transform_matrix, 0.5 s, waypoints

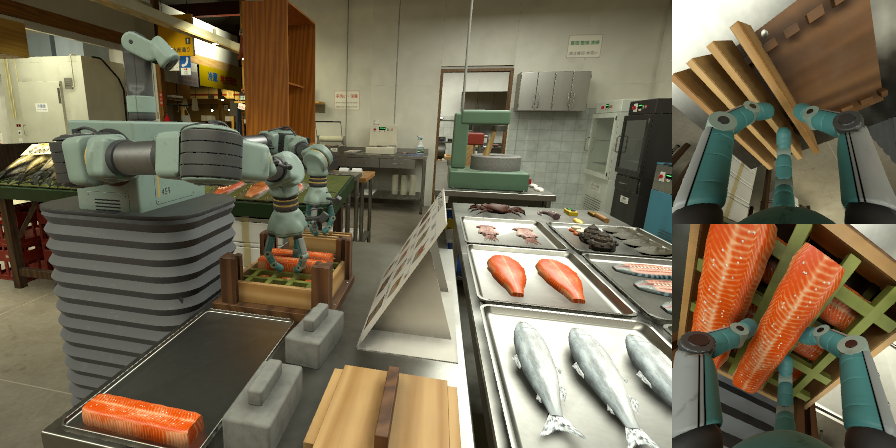R 413 -2 89, 0 16 -99, -1 -99 -16, 45, tips 0 -40 147, 20 14 145, -21 15 145. L 378 363 83, 0 0 -100, 0 -100 0, 26, tips 0 21 147, 18 -11 147, -18 -11 147. Base. Camera 743 -902 427, -23 94 -24, 97 24 1
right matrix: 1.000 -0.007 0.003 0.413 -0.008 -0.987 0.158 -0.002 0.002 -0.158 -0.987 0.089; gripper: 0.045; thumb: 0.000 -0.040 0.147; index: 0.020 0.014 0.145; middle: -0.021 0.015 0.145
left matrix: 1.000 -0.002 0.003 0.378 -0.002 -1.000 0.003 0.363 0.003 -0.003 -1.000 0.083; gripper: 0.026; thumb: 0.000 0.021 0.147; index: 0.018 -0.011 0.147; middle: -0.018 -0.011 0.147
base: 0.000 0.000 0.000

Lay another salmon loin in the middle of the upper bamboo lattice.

right matrix: 1.000 -0.007 0.003 0.413 -0.008 -0.987 0.159 -0.003 0.002 -0.159 -0.987 0.088; gripper: 0.068; index: 0.039 0.022 0.147; middle: -0.040 0.022 0.147
left index: 0.018 -0.010 0.147
